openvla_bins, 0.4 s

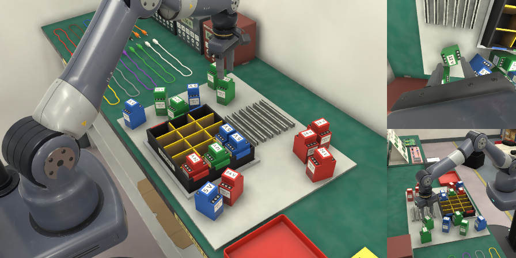R 98 -180 1170, 7 76 65, -58 56 -59, 43. Base. Camera 756, -7 -76 -65

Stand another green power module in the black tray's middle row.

130 144 141 128 127 127 101 128 128 128
